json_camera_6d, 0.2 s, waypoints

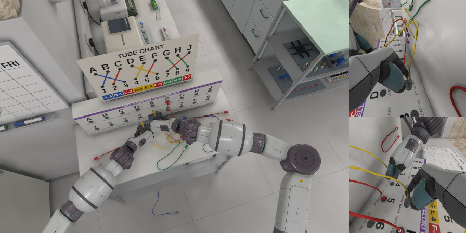R -100 -7 1074, -28 -52 81, -95 25 -17, 0, tips 16 45 152, 25 72 155, 9 56 79. L -178 58 1147, -23 -53 82, -95 29 -8, 0, tips 20 -45 153, 24 -73 155, 9 -56 78. Base. Camera 2002, 0 -44 -90
{"right": {"position": [-0.100, -0.007, 1.074], "rotation": [0.111, 0.819, 0.563, -0.952, 0.250, -0.174], "gripper": 0.000, "thumb": [0.016, 0.045, 0.152], "index": [0.025, 0.072, 0.155], "middle": [0.009, 0.056, 0.079]}, "left": {"position": [-0.178, 0.058, 1.147], "rotation": [0.192, 0.800, 0.569, -0.955, 0.286, -0.080], "gripper": 0.000, "thumb": [0.020, -0.045, 0.153], "index": [0.024, -0.073, 0.155], "middle": [0.009, -0.056, 0.078]}, "base": [0.000, 0.000, 0.000]}

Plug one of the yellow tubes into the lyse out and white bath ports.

{"right": {"position": [-0.099, -0.007, 1.071], "rotation": [0.109, 0.818, 0.564, -0.953, 0.248, -0.175], "gripper": 0.000, "thumb": [0.020, 0.058, 0.148], "index": [0.026, 0.059, 0.151], "middle": [0.009, 0.056, 0.078]}, "left": {"position": [-0.178, 0.057, 1.145], "rotation": [0.193, 0.799, 0.570, -0.955, 0.287, -0.079], "gripper": 0.001, "thumb": [0.022, -0.053, 0.151], "index": [0.025, -0.066, 0.153], "middle": [0.009, -0.056, 0.078]}, "base": [0.000, 0.000, 0.000]}
